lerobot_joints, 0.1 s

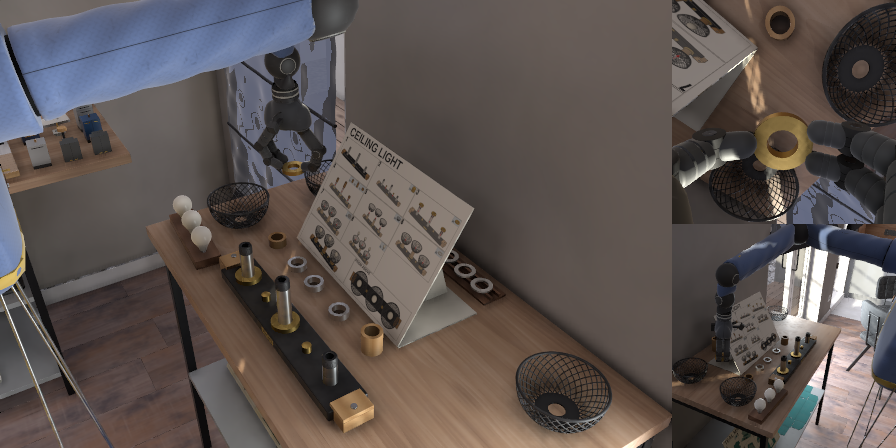R joints 97 6 -111 88 -69 5 47, 773 134 141, 4 2 -100, -57 82 -1, 42, tips 0 -35 159, 15 29 160, -15 30 160. Torso joints 828. Base. Camera 179 -1085 877, 42 72 -55, 86 -51 -2
{"j1.pos": 97.1, "j2.pos": 6.0, "j3.pos": -110.9, "j4.pos": 87.8, "j5.pos": -68.8, "j6.pos": 5.3, "j7.pos": 47.1, "grip.pos": 28, "thumb_x.pos": 0.0, "thumb_y.pos": -35.1, "thumb_z.pos": 159.3, "index_x.pos": 15.2, "index_y.pos": 28.7, "index_z.pos": 160.0, "middle_x.pos": -15.2, "middle_y.pos": 30.1, "middle_z.pos": 160.2, "t1.pos": 827.8, "forward.pos": 0.0, "left.pos": 0.0, "turn_left.pos": 0.0}

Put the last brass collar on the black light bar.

{"j1.pos": 98.1, "j2.pos": 9.9, "j3.pos": -110.7, "j4.pos": 94.9, "j5.pos": -69.0, "j6.pos": 4.7, "j7.pos": 44.7, "grip.pos": 18, "thumb_x.pos": 0.0, "thumb_y.pos": -27.5, "thumb_z.pos": 156.2, "index_x.pos": 15.2, "index_y.pos": 24.0, "index_z.pos": 158.0, "middle_x.pos": -15.2, "middle_y.pos": 24.3, "middle_z.pos": 158.2, "t1.pos": 827.9, "forward.pos": 0.0, "left.pos": 0.0, "turn_left.pos": 0.0}
